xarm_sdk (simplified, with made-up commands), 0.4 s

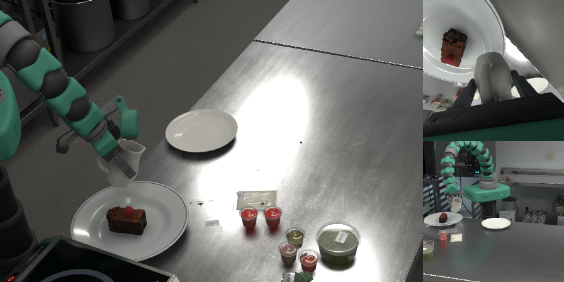R 377 -461 122, 38 6 -92, -17 98 -1, 75. Camera 286 -1801 1140, 18 78 -60, 95 -29 -9
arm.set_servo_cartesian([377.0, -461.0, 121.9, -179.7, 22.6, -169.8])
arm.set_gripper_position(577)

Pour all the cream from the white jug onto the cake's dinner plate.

arm.set_servo_cartesian([307.4, -498.6, 112.6, -179.8, 5.9, -169.4])
arm.set_gripper_position(498)
